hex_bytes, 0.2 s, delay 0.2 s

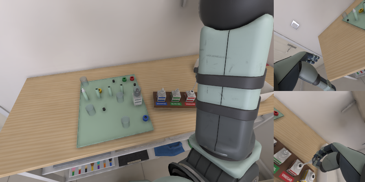R 290 402 440, 1 100 5, 13 -5 99, 5, tips 12 30 104, 20 48 105, 6 48 105, -8 36 46. L -493 394 83, 0 100 0, 54 0 -84, 81, tips 13 10 103, 18 -89 104, 3 -89 105, -11 -90 102. Base. Head -33 48. Camera 598, 0 75 66, 100 0 0

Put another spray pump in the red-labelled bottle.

8087FB90C800800800FFF800800800800800800800800800800800800800800800800800800000800800800800800800800800800800800800800800800800800
